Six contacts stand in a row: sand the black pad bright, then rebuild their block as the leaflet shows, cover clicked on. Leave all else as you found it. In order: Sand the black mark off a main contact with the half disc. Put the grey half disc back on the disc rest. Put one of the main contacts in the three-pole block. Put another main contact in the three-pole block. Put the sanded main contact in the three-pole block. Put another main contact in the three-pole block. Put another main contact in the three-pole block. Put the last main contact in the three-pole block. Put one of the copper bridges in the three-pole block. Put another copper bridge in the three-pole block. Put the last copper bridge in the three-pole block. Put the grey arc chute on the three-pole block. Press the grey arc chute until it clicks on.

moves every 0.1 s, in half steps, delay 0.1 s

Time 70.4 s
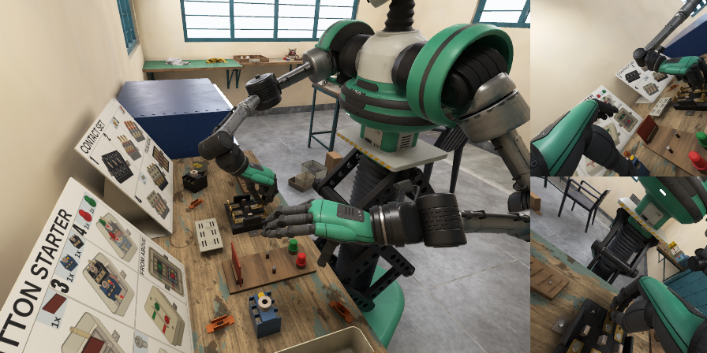C530 R501613410508600503596492528000t515540624i524552625m506554625r490543556l478542551e501554474 L517589342448584514581554478096t515512623i521394624m504394625r487393622l472396602e637579356

R500508500
R500510500
R500510500
R500506500
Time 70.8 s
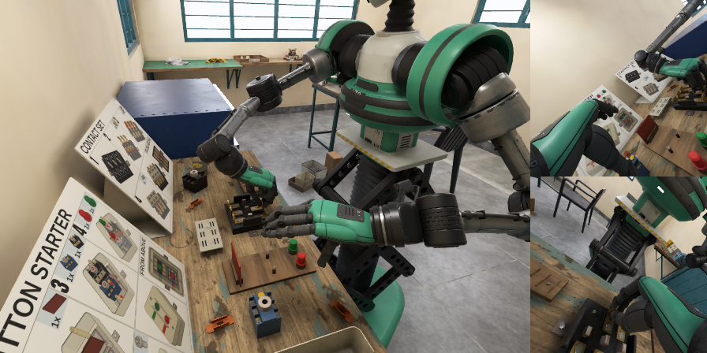C530 R501615410509600504596490526000t515540624i524552625m506554625r490543556l478542551e502555473 L517589342448584514581554478096t515512623i521394624m504394625r487393622l472396602e638579356

hold
hold
R500498500t502512495i498493497m500494497
Rt501504499i499498499m500498499
R500496500t500499500i500501500m500501500
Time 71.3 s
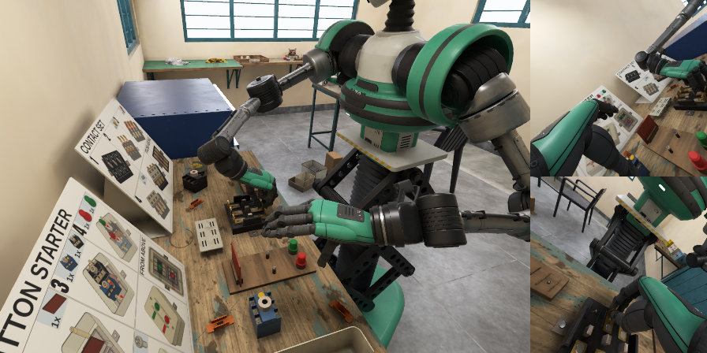C530 R501616410509600504596490526000t515540624i524553625m506554625r490543556l478542551e502555473 L517589342448584514581554478096t515512623i521394624m504394625r487393622l472396602e638579356

Rt500499500i500501500
Rt500499500i500502500m500502500
Rt500498500i500502500m500503500
Rt500495500i500507500m500506500r500499501l500499501
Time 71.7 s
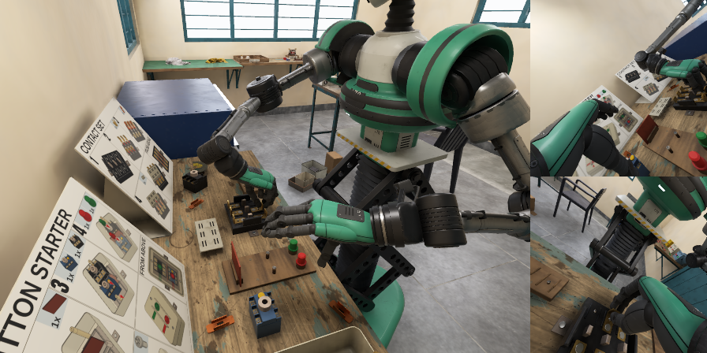C530 R501616410509600504596490526002t514538624i524554626m506555625r490543556l478542551e502555473 L517589342448584514581554478096t515512623i521394624m504394625r487393622l472396602e638579356

Rt500494500r500499502l500500503
Rm500504500r500498506l500499504
Rr500499504
R501496502i500501500r500497504l501498504
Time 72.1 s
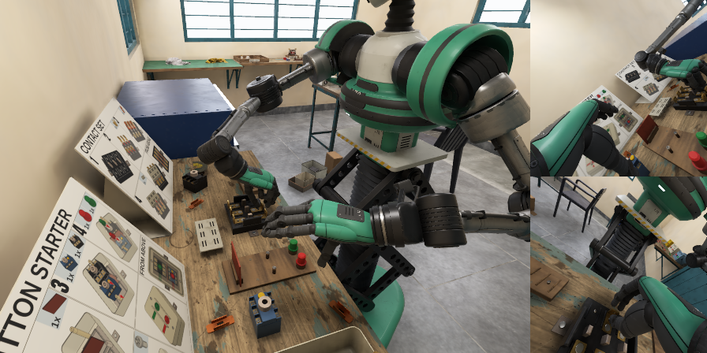C530 R501616410509600504596490526013t514532624i524561625m506561625r490542558l478541554e502555473 L517589342448584514581554478096t515512623i521394624m504394625r487393622l472396602e638579356

R499478507497506503500t501500500r500499505
R495460515493518509500l501499503
R491462536485538517500
R488472556476554520500l500500502e478500655
